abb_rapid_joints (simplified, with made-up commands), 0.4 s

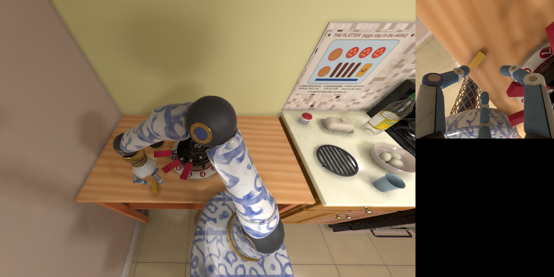R joints -40 32 29 101 -17 55 137, 268 400 96, -4 -4 -100, 48 -88 2, 64, tips 0 -40 147, 35 20 147, -35 20 147. Torso joints 569. Base. Head 0 52. Camera 16 151 707, 62 0 -78, 0 -100 0
MoveAbsJ [-39.9,31.6,29.2,101.3,-17.2,54.9,137.4], v10, fine, tool0;
g_MoveTo 64.0;
Set_thumb [0.0,-39.8,146.6];
Set_index [34.6,19.9,146.6];
Set_middle [-34.8,20.2,146.8];
Set_torso [569.4];
Set_base [0.0,0.0,0.0];
Set_head [0.0,51.6];

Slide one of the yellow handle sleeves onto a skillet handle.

MoveAbsJ [-44.9,35.8,24.1,104.3,-19.9,44.2,148.8], v150, fine, tool0;
g_MoveTo 64.2;
Set_thumb [0.0,-40.2,146.5];
Set_index [34.7,19.9,146.5];
Set_middle [-34.9,20.3,146.7];
Set_base [0.1,0.2,0.0];
